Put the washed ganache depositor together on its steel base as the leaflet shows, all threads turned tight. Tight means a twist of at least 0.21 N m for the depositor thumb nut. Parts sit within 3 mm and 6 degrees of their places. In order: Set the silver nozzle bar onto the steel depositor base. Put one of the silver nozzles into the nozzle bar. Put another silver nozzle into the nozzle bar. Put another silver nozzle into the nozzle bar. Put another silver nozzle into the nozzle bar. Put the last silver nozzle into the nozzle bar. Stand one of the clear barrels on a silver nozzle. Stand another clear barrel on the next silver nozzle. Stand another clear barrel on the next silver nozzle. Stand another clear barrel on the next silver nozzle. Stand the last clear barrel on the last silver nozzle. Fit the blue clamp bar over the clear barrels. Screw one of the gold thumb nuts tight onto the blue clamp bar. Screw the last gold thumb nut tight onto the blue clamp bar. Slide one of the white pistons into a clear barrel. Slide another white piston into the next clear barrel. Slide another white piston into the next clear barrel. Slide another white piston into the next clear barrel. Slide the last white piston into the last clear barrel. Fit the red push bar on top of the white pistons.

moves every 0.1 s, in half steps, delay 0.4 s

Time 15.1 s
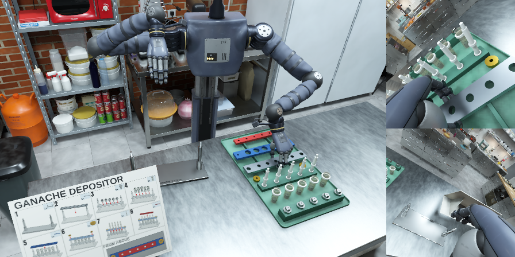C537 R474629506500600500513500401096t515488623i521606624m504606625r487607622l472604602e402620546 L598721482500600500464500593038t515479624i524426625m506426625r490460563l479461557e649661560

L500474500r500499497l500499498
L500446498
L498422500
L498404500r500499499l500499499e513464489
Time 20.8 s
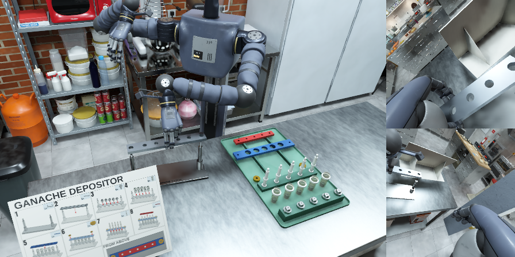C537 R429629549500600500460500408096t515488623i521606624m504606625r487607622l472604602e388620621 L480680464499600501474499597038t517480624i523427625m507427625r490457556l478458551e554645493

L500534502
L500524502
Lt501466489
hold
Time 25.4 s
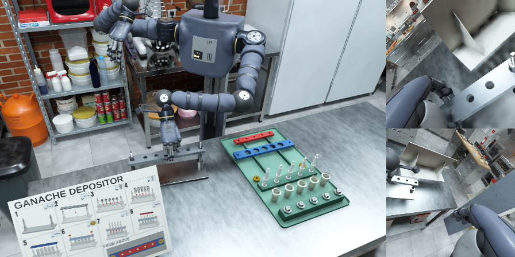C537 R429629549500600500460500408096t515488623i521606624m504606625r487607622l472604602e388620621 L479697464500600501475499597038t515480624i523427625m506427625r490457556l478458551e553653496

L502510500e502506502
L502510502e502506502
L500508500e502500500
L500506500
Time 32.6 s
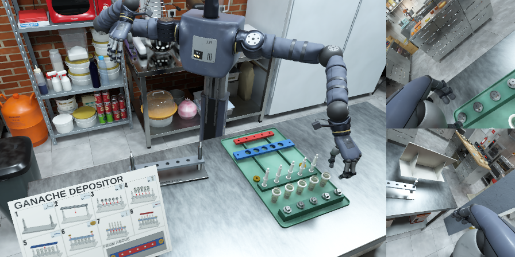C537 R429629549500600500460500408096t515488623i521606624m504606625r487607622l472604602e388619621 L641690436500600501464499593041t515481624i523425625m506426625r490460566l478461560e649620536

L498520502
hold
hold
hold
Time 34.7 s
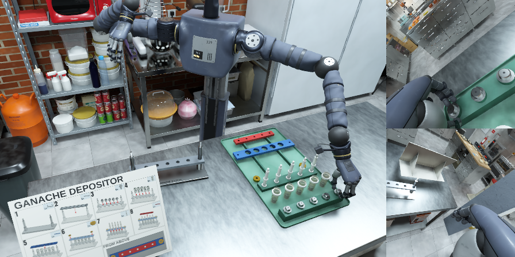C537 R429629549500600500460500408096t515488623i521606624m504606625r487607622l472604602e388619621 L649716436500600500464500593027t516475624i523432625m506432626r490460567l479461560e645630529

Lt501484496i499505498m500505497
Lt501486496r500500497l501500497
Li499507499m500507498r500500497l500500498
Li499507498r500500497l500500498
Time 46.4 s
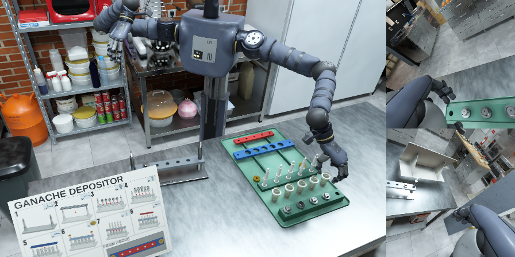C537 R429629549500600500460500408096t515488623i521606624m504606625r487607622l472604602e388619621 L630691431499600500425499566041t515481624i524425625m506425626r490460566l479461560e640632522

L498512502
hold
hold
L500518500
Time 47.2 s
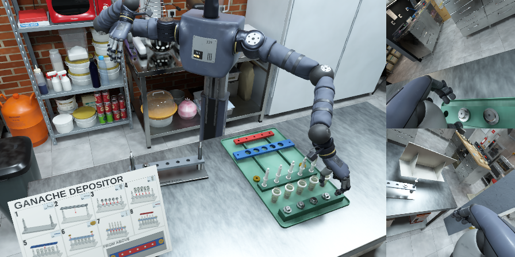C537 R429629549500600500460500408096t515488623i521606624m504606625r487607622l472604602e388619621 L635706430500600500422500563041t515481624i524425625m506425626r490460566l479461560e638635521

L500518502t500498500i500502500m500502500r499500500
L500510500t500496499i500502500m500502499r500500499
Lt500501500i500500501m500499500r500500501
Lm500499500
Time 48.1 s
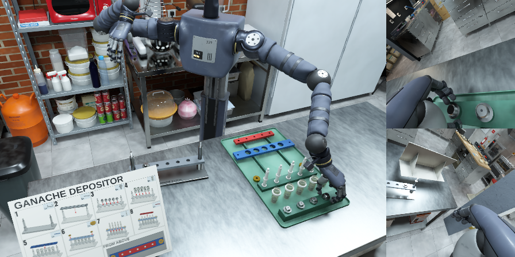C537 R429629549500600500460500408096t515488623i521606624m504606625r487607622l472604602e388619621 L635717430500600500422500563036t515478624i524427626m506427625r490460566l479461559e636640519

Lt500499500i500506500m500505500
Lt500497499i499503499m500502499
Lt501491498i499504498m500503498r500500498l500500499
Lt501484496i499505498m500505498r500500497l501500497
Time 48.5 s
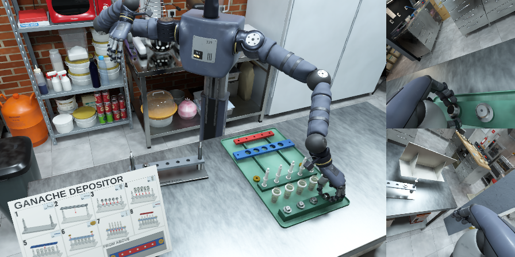C537 R429629549500600500460500408096t515488623i521606624m504606625r487607622l472604602e388619621 L635717430500600500422500563026t515475624i524434626m506433625r490460566l479461560e636640519

Lt501484496i499507498m500506498r500500497
Li499508498r500500497l501499497
Lm499507497r500500497
Lr500500497l500500498
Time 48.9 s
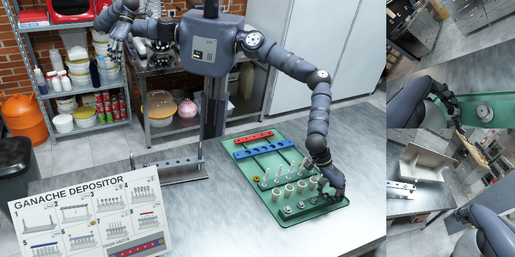C537 R429629549500600500460500408096t515488623i521606624m504606625r487607622l472604602e388619621 L635717430500600500422500563024t515475624i524436626m506436625r490460566l479461559e636640519

Lr500500497l500500498
hold
Lt502485496m500506498r500499497l500499498
hold
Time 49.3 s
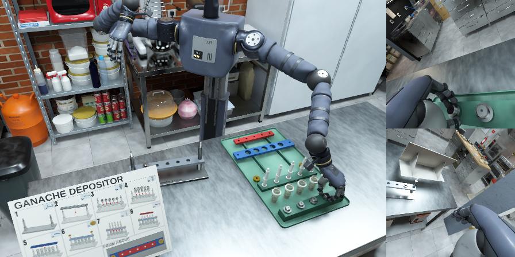C537 R429629549500600500460500408096t515488623i521606624m504606625r487607622l472604602e388619621 L635717430500600500422500563022t515473624i524436626m506436625r490460562l479460556e636640519

L500484500
L500456500r500499499l500499499
L500426500
L500406502
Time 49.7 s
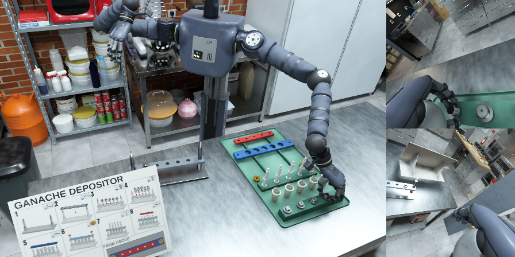C537 R429629549500600500460500408096t515488623i521606624m504606625r487607622l472604602e388619621 L635717430500600500422500563022t515473624i524436626m506436625r490460558l479460553e636640519

L492396504500502500500r499499499l500499499
L480396507500506500500
L457412512500512500500
L433436519500520500500
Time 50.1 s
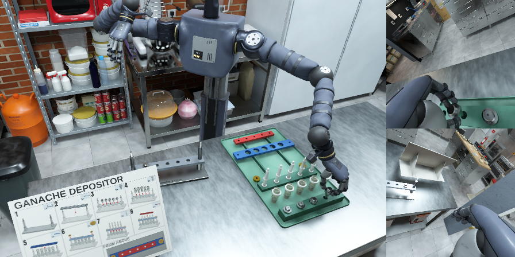C537 R429629549500600500460500408096t515488623i521606624m504606625r487607622l472604602e388619621 L635705430500600500422500563022t515473624i524436626m506436625r490459557l478459552e638636521

L413458526502526500500
L402476529502530500500
L398486529500532500500
L396488529500532500500
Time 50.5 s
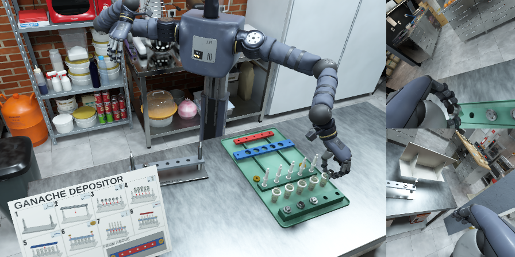C537 R429629549500600500460500408096t515488623i521606624m504606625r487607622l472604602e388619621 L628684432500600499427500568022t515473624i524436626m506436625r490458556l478458551e641630524

L398488529502532502500
L398488529502532502500e489504483
L398488531500530500500
L396488531500530500500
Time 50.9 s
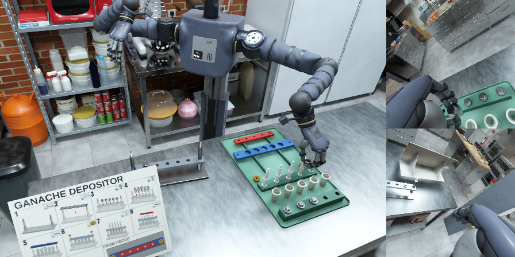C537 R429629549500600500460500408096t515488623i521606624m504606625r487607622l472604602e388619621 L606679438501600500444501583022t515473624i524436626m506436625r490458556l478458551e642629524

L396490529500532502500
L398488529500532502500
L398488529502532500500
L398488529502532500500
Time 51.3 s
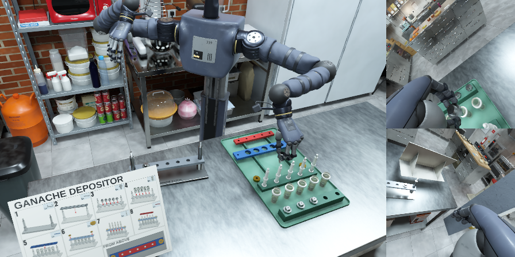C537 R429629549500600500460500408096t515488623i521606624m504606625r487607622l472604602e388620621 L584677445501600500466500594022t515473624i524436626m506436625r490458556l478458551e639631520

L398488531500530500500
L398488531500530500500
L398488531500532502500e444512461
L398490529500532502500e440506461
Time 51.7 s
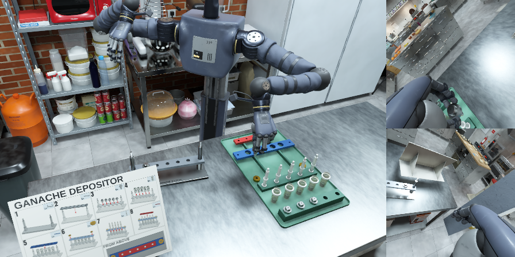C537 R429629549500600500460500408096t515488623i521606624m504606625r487607622l472604602e388620621 L561674451500600500490500599022t515473624i524436626m506436625r490458556l478458551e632635513

L398490529500532500500
L398492531500532500500i498509497r500499500
L398496531500530502500
L398502529500530502500
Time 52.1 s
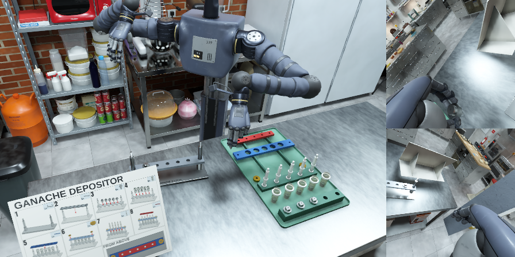C537 R429629549500600500460500408096t515488623i521606624m504606625r487607622l472604602e388619621 L538672458500600500513500599022t515473624i524436626m506436625r490458556l478458551e620640504

L407520527500528500500
L421548524500524500500
L445574517500518502500
L476592509e493536512
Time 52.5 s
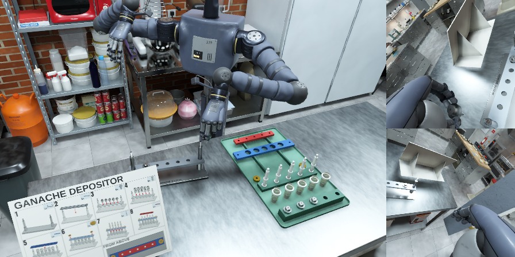C537 R429629549500600500460500408096t515488623i521606624m504606625r487607622l472604602e388620621 L516671465500600500536500593022t515473624i524436625m506436625r490457556l478458551e605642496

L496590502500502502500
L504574500
L504548500
L502520500
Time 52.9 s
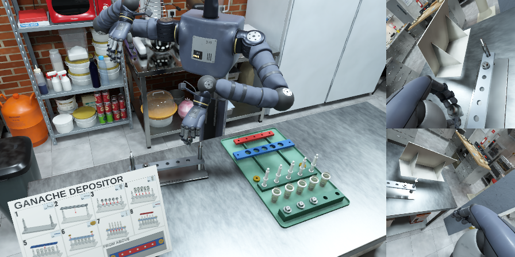C537 R429629549500600500460500408096t515488623i521606624m504606625r487607622l472604602e388620621 L500683469500600500551500586022t515473624i524436625m506436625r490457556l478458551e593649494

L500504500
hold
hold
L500502502498500500500
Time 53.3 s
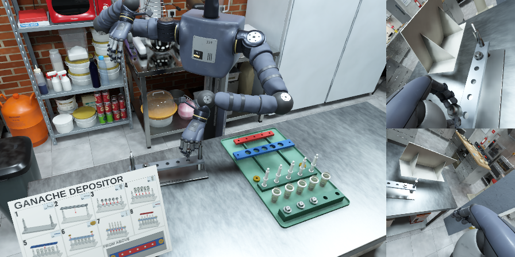C537 R429629549500600500460500408096t515488623i521606624m504606625r487607622l472604602e388619621 L500697469500600500551500586022t515473624i524436625m506436625r490457556l478458551e594655497

L500506502
L500510502498500500500
L500510500
L500510500
L500514500
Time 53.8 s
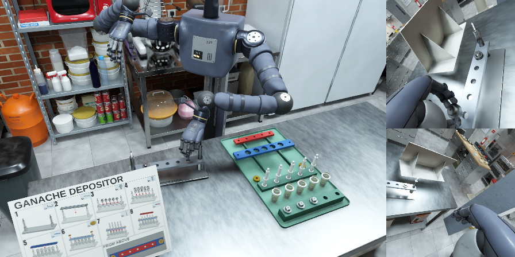C537 R429629549500600500460500408096t515488623i521606624m504606625r487607622l472604602e388619621 L500697469500600499551501586022t515473624i524436625m506436625r490457556l478458551e594655497

L500526500
L500536500
L500530500
L500518500
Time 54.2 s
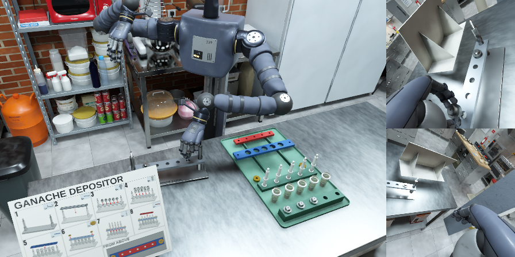C537 R429629549500600500460500408096t515488623i521606624m504606625r487607622l472604602e388619621 L500699469500600499551501586022t515473624i524436625m506436625r490457556l478458551e594656498

L500508502
hold
hold
hold
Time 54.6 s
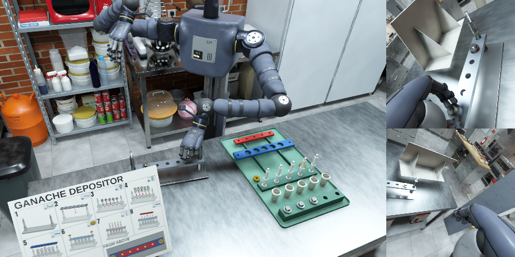C537 R429629549500600500460500408096t515488623i521606624m504606625r487607622l472604602e388619621 L500706469500600499551501586022t515473624i524436625m506436625r490457556l478458551e594659499

hold
L500498500t502489497i499507498m500504498
Lt501496499i500502499m500501499
L500496500t500501500i500499500m500499500
L500496500t500502500i500498500m500498500
L502494500t500503500i500497500m500497500
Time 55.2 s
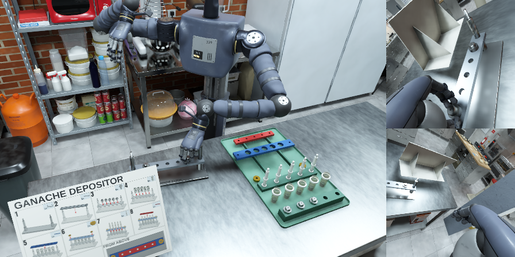C537 R429629549500600500460500408096t515488623i521606624m504606625r487607622l472604602e388619621 L500707469500600499551501586022t515473624i524436625m506436625r490457556l478458551e594660499

L502490500t500504500i500496500m500496500
L500468500t500506500i500491500m500492500r500502503l501502503
L500442500i500493500r500503504l501503504e499468484
L502418498r500502506l500501503e499462482
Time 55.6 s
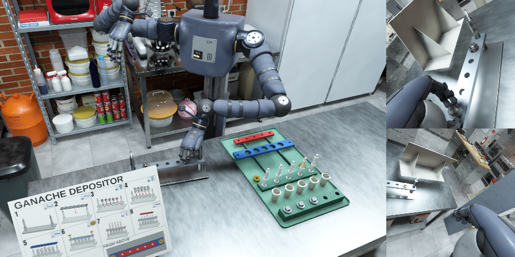C537 R429629549500600500460500408096t515488623i521606624m504606625r487607622l472604602e388619621 L500706469500600499551501586026t515475624i524434625m506434625r490457556l478458551e594660499

L508404498t500501500m500498500l500501502e501462484
L526406491l500500502e517454487
L551420480r500500502
L577450472502498500500r500500502l500500502
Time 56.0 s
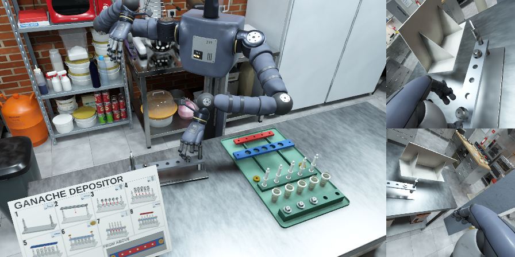C537 R429629549500600500460500408096t515488623i521606624m504606625r487607622l472604602e388619621 L500697469500600498551502586040t515481624i524426625m506426625r490460560l479460554e594656498

L594480465502496500500r500500502
L600498463r500500502l501500502
L600504463500498500500
L598508463500496500500
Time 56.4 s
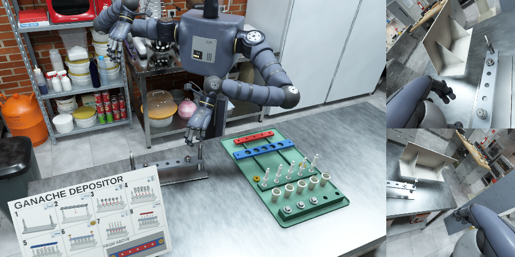C537 R429629549500600500460500408096t515488623i521606624m504606625r487607622l472604602e388620621 L508678466500600498551502586041t515481624i524425625m506425625r490460564l478460556e599647495

L598510463l500500501
L598512465502498500500
L598512465502496500500
L598512463
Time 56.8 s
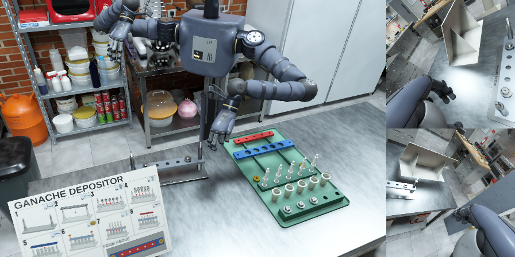C537 R429629549500600500460500408096t515488623i521606624m504606625r487607622l472604602e388620621 L530678458500600499549501587041t515481624i524425625m506425625r490460566l479460558e617642503

L598514463500498500500
L598514463500496500500
L598514463
L598514465500498500500
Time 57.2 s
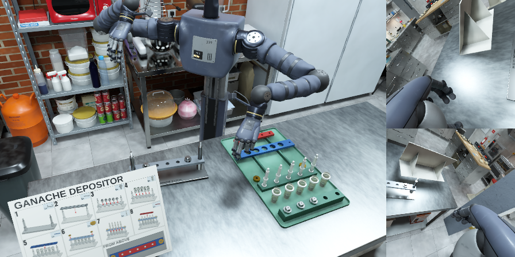C537 R429629549500600500460500408096t515488623i521606624m504606625r487607622l472604602e388620621 L552681450499600500547500588041t515481624i524425625m506425625r490460566l478460559e631637513

L598512465500496500500
L598512463
L598512463498498498500
L598514463498496498500
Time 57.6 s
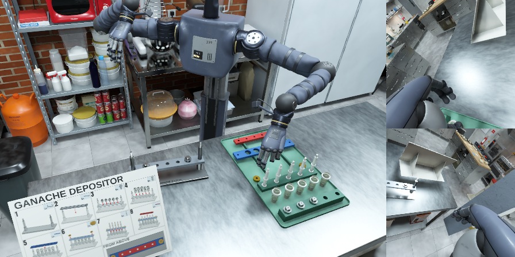C537 R429629549500600500460500408096t515488623i521606624m504606625r487607622l472604602e388620621 L573684442499600500545500589041t515481624i524425625m506425625r490460566l478460559e639632521

L598514463500496500500
L598516465
L594522467500498500500e493506488
L573544474e489512485
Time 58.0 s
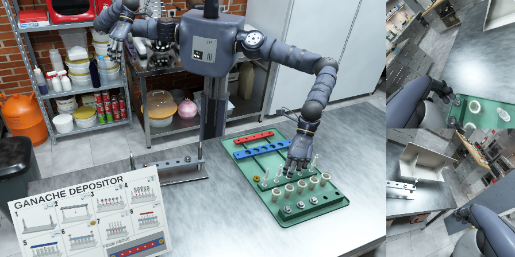C537 R429629549500600500460500408096t515488623i521606624m504606625r487607622l472604602e388620621 L595686434500600500543500590041t515481624i524425625m506425625r490460566l478460559e643629526

L549566482500498498500
L522572491
L506558496
L500534500
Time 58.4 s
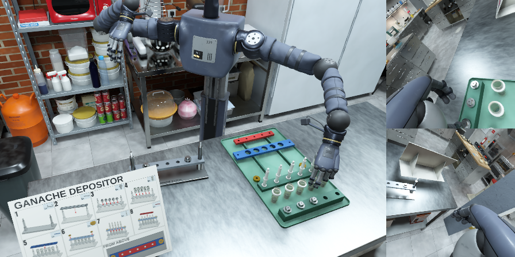C537 R429629549500600500460500408096t515488623i521606624m504606625r487607622l472604602e388619621 L616691426499600500541500591041t515481624i524425625m506425625r490460566l478460559e642630525

hold
hold
L500498502
L500502500
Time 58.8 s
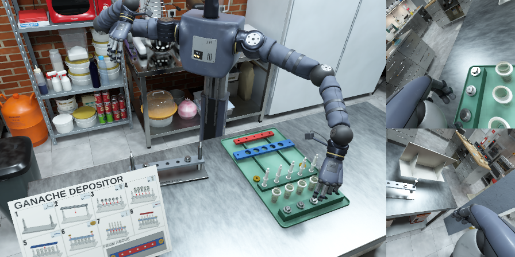C537 R429629549500600500460500408096t515488623i521606624m504606625r487607622l472604602e388619621 L621705424500600501541499591041t515481624i524425625m506425625r490460566l478460559e639635521

L500520500
L500536500
L500542500
L500538500
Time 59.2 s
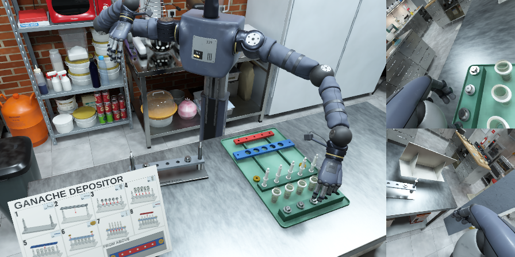C537 R429629549500600500460500408096t515488623i521606624m504606625r487607622l472604602e388619621 L621705425500600500541500591041t515481624i524425625m506425625r490460566l478460559e639636521

L500530502t500495500i499503500m500502500
L500520502t500498500i500502500
L498510500t500495500i500503500m500502500
Lt500501500i501500500
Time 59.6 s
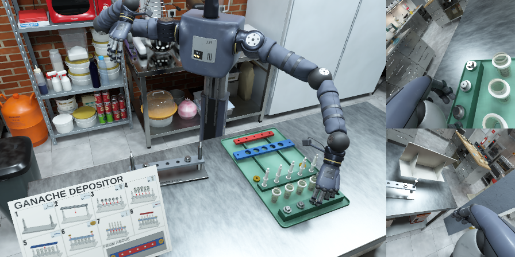C537 R429629549500600500460500408096t515488623i521606624m504606625r487607622l472604602e388619621 L621713424500600500541500591041t515481624i524425625m506425625r490460566l478460559e637639520

Lt500501500i500499500
Lt500497500i500504500m500503500
Li500505500m500504500
Lt500496500i500505500m500504500
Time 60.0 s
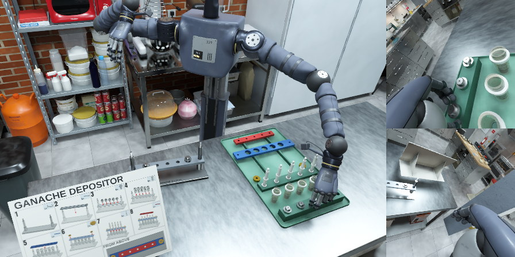C537 R429629549500600500460500408096t515488623i521606624m504606625r487607622l472604602e388619621 L621717425500600500541500591035t515477624i524428625m506427625r490460566l478460559e636641520

Lt500496500i500506500m500504500
Lt500496500i500505500m500504500
Lt500499500i500506500m500504500
Lt500501500i499500499m500504500
Lt500498500i499503499m501500500
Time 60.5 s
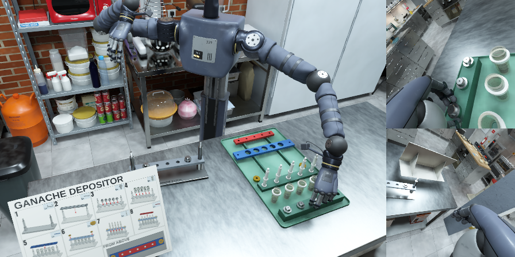C537 R429629549500600500460500408096t515488623i521606624m504606625r487607622l472604602e388619621 L621717425500600500541500591028t515475624i524432625m506431625r490460566l478460559e636641520

Lt501491498i499504499m500501499r500500499
Lt501486497i499507499m500503499r500500497l501500498
Lt501488497
Li499507498m500504498r500500497l501500497
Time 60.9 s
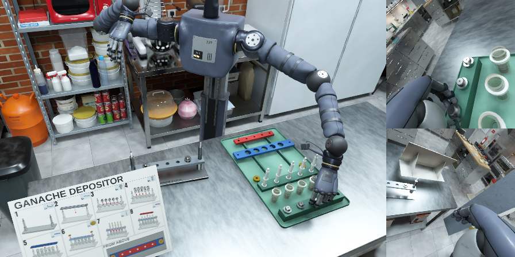C537 R429629549500600500460500408096t515488623i521606624m504606625r487607622l472604602e388619621 L621716424500600500541500591025t515475625i524436626m506435625r490460566l478460559e636641520

Lr500500497
Ll500500498
Lm500504499r500500497l500500498
hold
